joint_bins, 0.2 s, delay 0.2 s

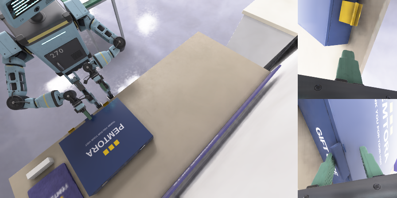R joints 69 38 -83 105 11 -68 -10, 562 -164 902, 77 0 -64, 64 0 77, 46. L joints 73 24 -93 118 11 -92 4, 450 54 916, 74 0 -68, -68 -1 -74, 0. Torso joints 496. Base. Camera 1147 -13 1850, -37 25 -89, 66 75 -6

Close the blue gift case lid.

127 128 128 127 127 129 128 105 128 128 128 128 128 128 128 7 128 128 128 128
